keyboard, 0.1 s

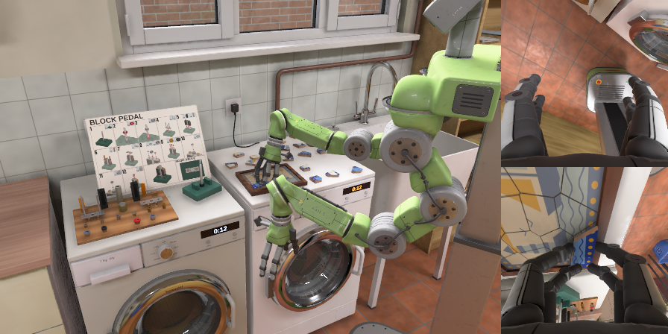R 43 716 1357, -28 93 -25, 42 -11 -90, 28, tips 18 -22 146, 18 22 147, -18 12 144, -18 -12 144. L 83 793 965, 0 100 0, 55 0 83, 126, tips 18 74 147, 18 -74 147, -18 -74 147, -18 74 147. Base. Camera 1603, 0 43 90, 100 1 0

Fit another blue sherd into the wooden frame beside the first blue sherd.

R> z2 index 0 1 0 middle 0 2 0 ring 0 -2 0
